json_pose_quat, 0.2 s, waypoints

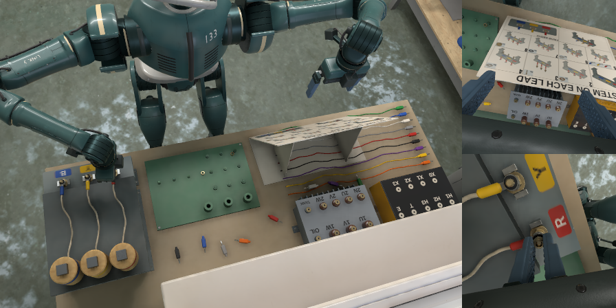R 338 -283 919, -9 -1 -100, -98 18 9, 12. L 330 349 1182, 0 0 -100, 0 100 0, 110. Base. Camera 763 -141 1987, -35 20 -92, 25 96 11
{"right": {"position": [0.338, -0.283, 0.919], "rotation": [0.039, 0.640, -0.767, -0.025], "gripper": 0.012}, "left": {"position": [0.330, 0.349, 1.182], "rotation": [0.000, -0.001, 1.000, 0.000], "gripper": 0.110}, "base": [0.000, 0.000, 0.000]}

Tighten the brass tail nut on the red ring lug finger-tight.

{"right": {"rotation": [0.042, 0.566, -0.823, -0.020], "gripper": 0.027}, "left": {"position": [0.329, 0.349, 1.182]}}
